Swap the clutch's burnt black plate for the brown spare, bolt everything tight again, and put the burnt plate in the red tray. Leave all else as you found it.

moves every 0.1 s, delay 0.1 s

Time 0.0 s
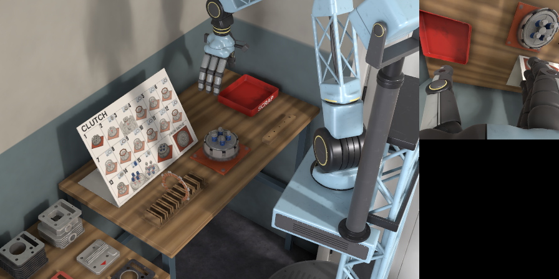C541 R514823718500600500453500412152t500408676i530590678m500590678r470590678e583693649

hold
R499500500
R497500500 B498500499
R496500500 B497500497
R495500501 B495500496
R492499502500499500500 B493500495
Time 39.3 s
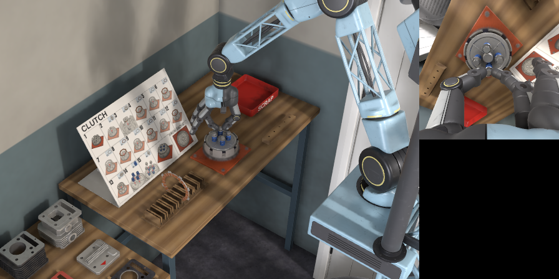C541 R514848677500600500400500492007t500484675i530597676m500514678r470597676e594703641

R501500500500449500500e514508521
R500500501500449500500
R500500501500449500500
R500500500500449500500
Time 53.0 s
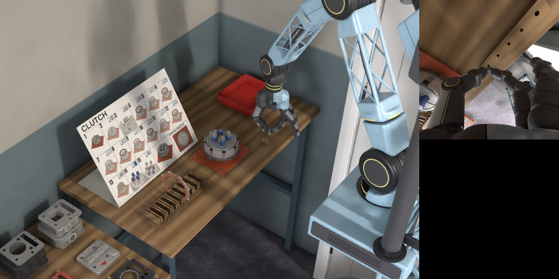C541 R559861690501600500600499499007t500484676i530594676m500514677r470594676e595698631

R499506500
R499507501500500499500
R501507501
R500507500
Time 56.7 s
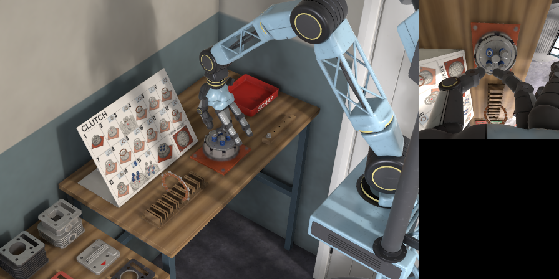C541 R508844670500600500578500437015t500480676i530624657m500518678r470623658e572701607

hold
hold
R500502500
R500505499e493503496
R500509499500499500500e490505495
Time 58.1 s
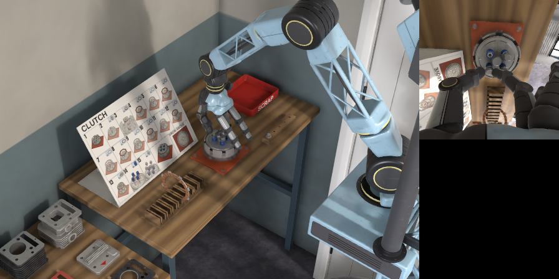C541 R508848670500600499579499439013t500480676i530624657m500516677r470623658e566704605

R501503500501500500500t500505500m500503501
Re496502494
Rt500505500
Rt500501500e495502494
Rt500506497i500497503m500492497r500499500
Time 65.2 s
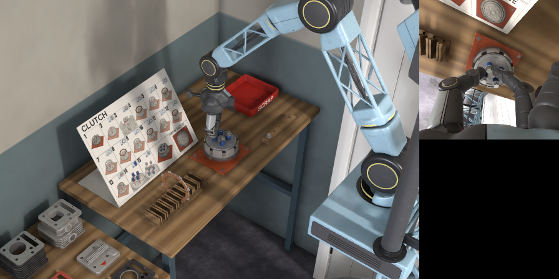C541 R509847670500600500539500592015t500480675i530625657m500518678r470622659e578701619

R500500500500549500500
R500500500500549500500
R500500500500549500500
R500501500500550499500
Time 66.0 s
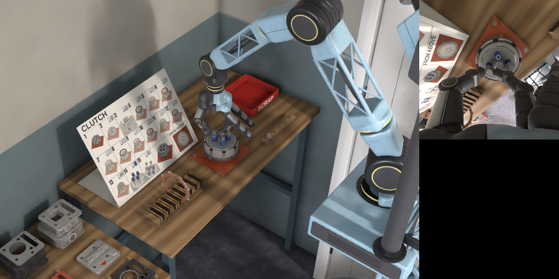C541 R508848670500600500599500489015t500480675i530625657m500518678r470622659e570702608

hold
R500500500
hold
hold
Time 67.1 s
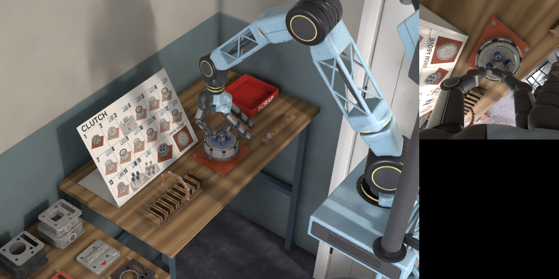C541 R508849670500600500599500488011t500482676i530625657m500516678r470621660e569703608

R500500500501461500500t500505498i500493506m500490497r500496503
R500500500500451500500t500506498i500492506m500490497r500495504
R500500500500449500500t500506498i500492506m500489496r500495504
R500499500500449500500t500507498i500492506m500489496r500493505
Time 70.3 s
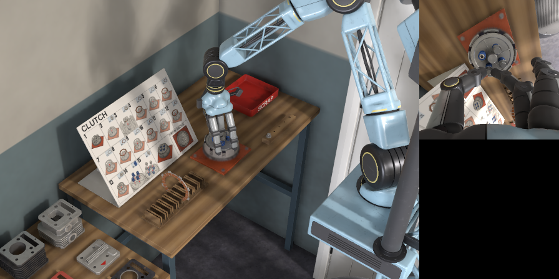C541 R508849670500600500540500408007t500483675i530596676m500513678r470597676e602712658

hold
R500499500t500509497i500499500m500488496r500499500
R500497500t500504499m500495498
R500495500t500499500i500501500m500500499r500501500
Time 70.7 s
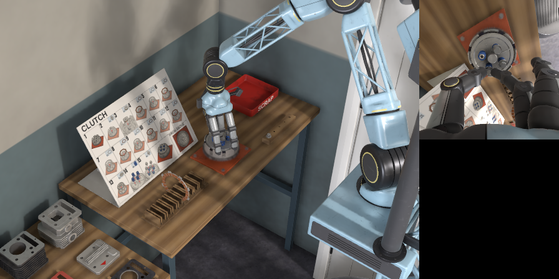C541 R508849670500600500540500408007t500483675i530595676m500514678r470596676e602713659

R501494500500504500500i500501500m500500499r500501500
R501496500500520500500m500501500
R500499500500539500500t500498500
R499500499500549500500t500498500i500514492m500504501r500513492
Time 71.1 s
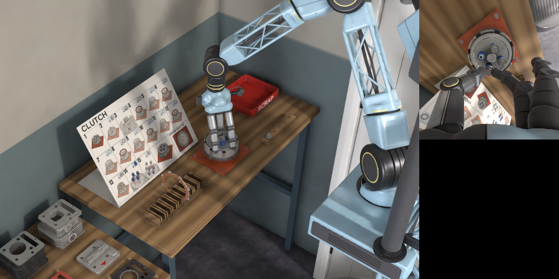C541 R509847670500600500523500403008t500483675i530596676m500514677r470597676e602711657

R500500499500551500500i500516491r500515491
R501500500500551500500i500520487r500516490
R500500500500551500500t500499500i500513490r500516489e490492482
R500500500500551500500i500511491r500512491
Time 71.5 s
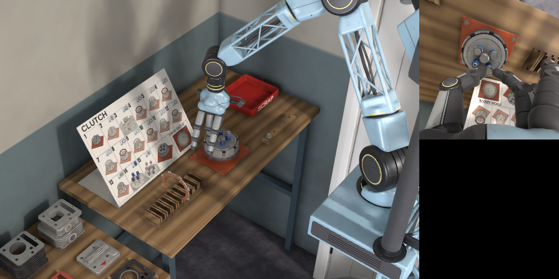C541 R509847670500600500452500412013t500481675i530613666m500518678r470612667e597706648

R500500500500551500500i500509493r500509492
R500500500500552500500r500504496
R500499500500551500500i500503497r500504496
R500499500500551500500r500505496
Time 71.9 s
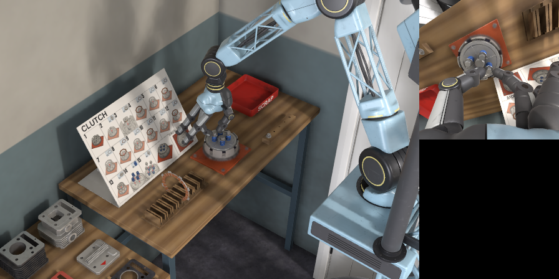C541 R508847670500600500406500467014t500480675i530624657m500518678r470620661e592704640

R500500500500551500500i500500499
R500500500500551500500i500505496r500505496
R500500500500551500500i500505496r500502498
R500499500500551500500
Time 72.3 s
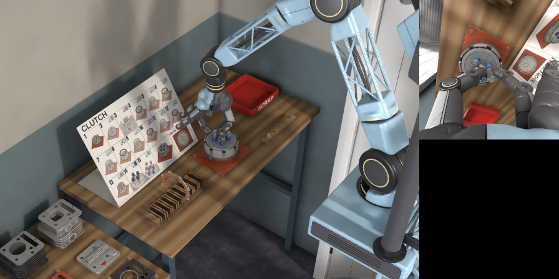C541 R508847670500600500407500537014t500480675i530621660m500518678r470625657e588702633

R500499500500550500500
R500500500500549500500r500502498
R500500500500548500500e493499489
R500500500500549500500
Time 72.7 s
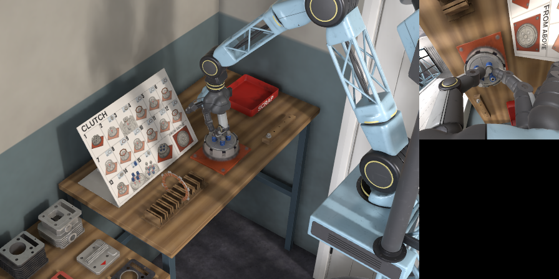C541 R508847670500600500454500589014t500480675i530625657m500518678r470623659e583701626

R501500500500549500500
R500500500500549500500
R500500500500549500500
R500500500500549500500
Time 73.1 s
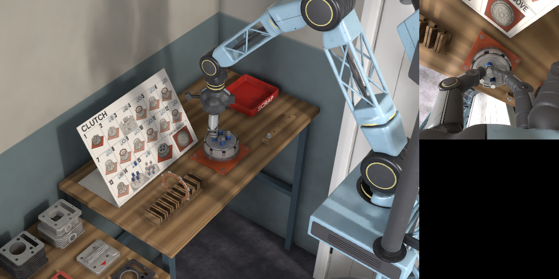C541 R508847670500600500522500598014t500480675i530625657m500518678r470623659e580701621

R501500500500549500500
R500500499500549500500
R500500500500549500500
R500500500500549500500
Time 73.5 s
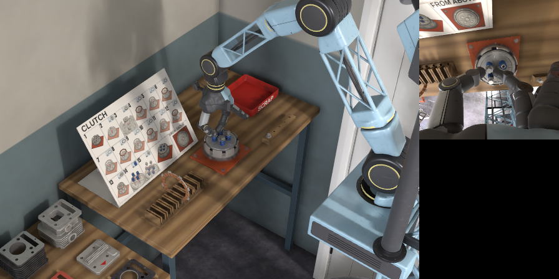C541 R508847670499600500580501561014t500480675i530625657m500518678r470623659e576701615

R500501500500550499500
R500502500500550499500
R499503500500536500500
R500505500500517500500
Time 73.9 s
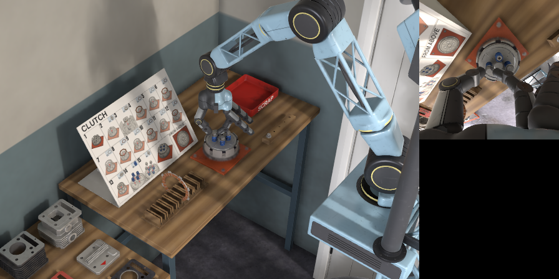C541 R508847670500600500600500495014t500480675i530625657m500518678r470623659e571702609

R501504501
hold
R500500500
hold
hold
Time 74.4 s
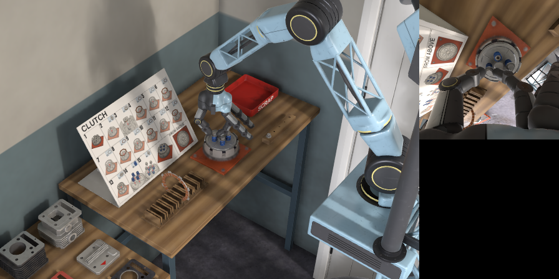C541 R508849670500600500599500488014t500480675i530625657m500518678r470623659e569703608

Rt500501500m500497500r500502498
Rt500504501m500495500
Rm500495500
Rt500504501m500499500
Rt500502499m500495498
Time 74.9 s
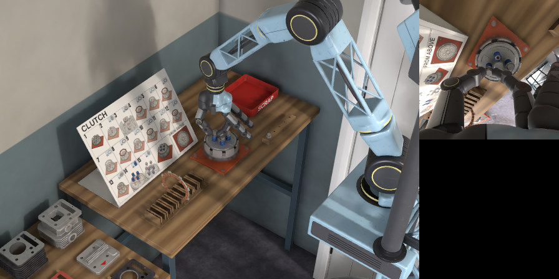C541 R508849670500600500599500488010t500482677i530625657m500516679r470622660e569703608

R500500500500497500500t500504497i500497502m500491496r500500499
R500500500500480500500t500505497i500494505m500489496r500497502
R500500500500461500500t500507497i500493506m500488496r500495504e511497514
R500500500500450501500t500508497i500492506m500487495r500496503
R500500500500448501500t500509497i500492506m500486495r500498502
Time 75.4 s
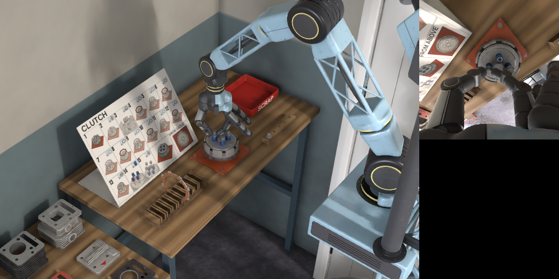C541 R508849670500600500599500515008t500483676i530620661m500514678r470615665e571702611

R500500499500449500500i500492506m500486495r500498501
R499500500500449500500t500510496i500492505m500484494r500499501
R500500500500449500500i500492505r500498502
R500500500500449501500i500492505r500494504
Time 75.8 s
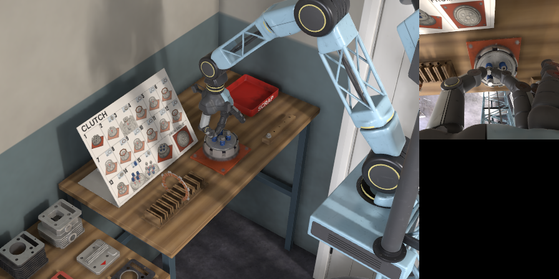C541 R508849670500600500564500577007t500484676i530611668m500514678r470611668e576701617

R500500500500449501500i500492505r500497502
R500499500500449500500i500492504
R500500500500448500500
R500500500499449500500e512502519
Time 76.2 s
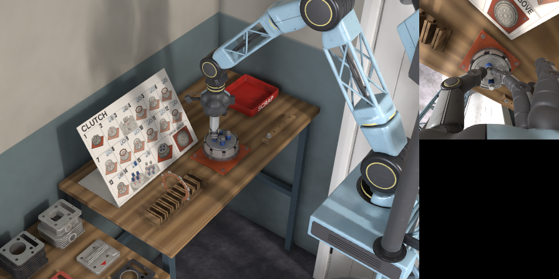C541 R508849670500600501497499600007t500484676i530601674m500514678r470605672e580701623

R500500500499449500500i500496502
R500500499500449500500
R500500499500449500500
R500500499500449500500
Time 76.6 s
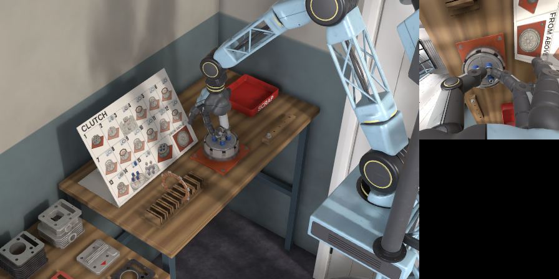C541 R508849670500600500431500572007t500483676i530596676m500514678r470605672e585702629

R500500500499449499500
R500500499500449499500
R500500499500449500500e512505521
R501500499500449500500
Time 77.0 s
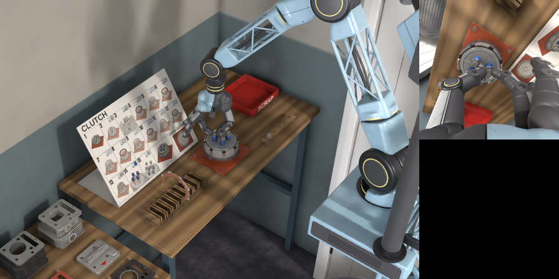C541 R508849670500600500400500508007t500483676i530595677m500513678r470605672e588703636

R501501500500449500500
R500501499500448499500
R501500499500448499500
R501501500500449500500
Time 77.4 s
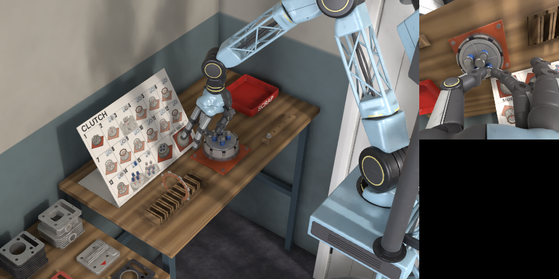C541 R508849670500600500420500440007t500483676i530595677m500513678r470605672e593705644

R501500500500449500500
R500500500500449500500
R500501500500449499500
R500500500500449500500e513513524
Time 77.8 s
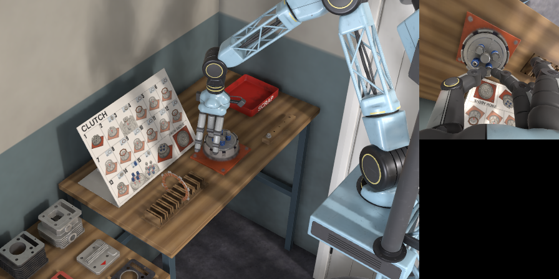C541 R508849670500600500481500402007t500483676i530595677m500513678r470605672e598709652

R500500500500455500500
R500500500500473500500
hold
R500500500
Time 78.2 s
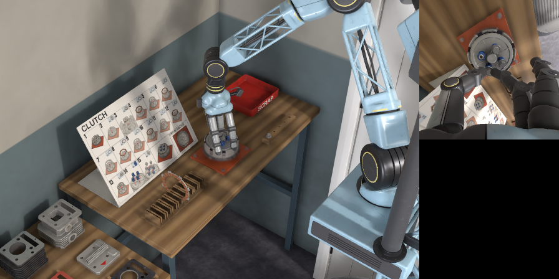C541 R508849670500600500539499408007t500483676i530595677m500513678r470605672e602713660

hold
Rm500487495
R500499500t500504499m500494498r500501499
R500498500t500499500m500500501r500501500
R500496500m500501500
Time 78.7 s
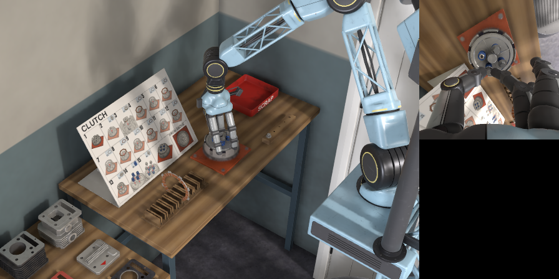C541 R508848670501600500539499408007t500483676i530595677m500513678r470604673e602713660

R500495500t500499500r500502499
R500496500500514501500t500499500m500501499
R500498500500534500500t500498500m500502499r500499501
R500499499500547500500r500499500
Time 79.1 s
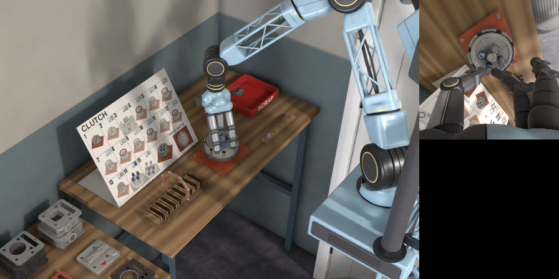C541 R508847670500600500527500404010t500481676i530595677m500515678r470606672e603712658

R500500499500551500500i500507497m500503500r500504497
R501500500500551500500i500517491r500512491
R500500500500551500500i500521487r500513491
R499500500500551500500i500519487r500519486e489493483
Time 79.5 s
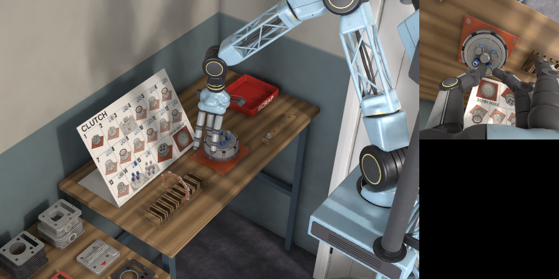C541 R509847670500600500457500409014t500480676i530605672m500518678r470607671e598707649

R500500500500552500500i500513490
R501500501500552500500i500510492r500510492
R500499500500551500500r500505496
R499499500500550500500r500504496
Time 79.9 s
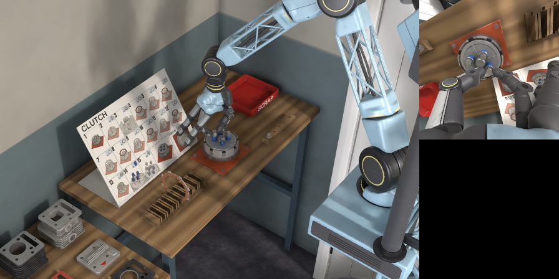C541 R508847670500600500408500461015t500480676i530622659m500518678r470621660e593704642

R500500500499551500500i500502498
R501500500499551500500
R500499500500551500500
R500499500500551500500
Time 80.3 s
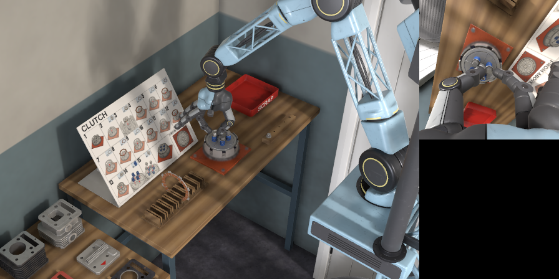C541 R508847670500600499405500532015t500480676i530624657m500518678r470624657e589702635

R500500500500550500500
R501500500500549500500
R500500500500549500500e492499487
R500500500500549500500
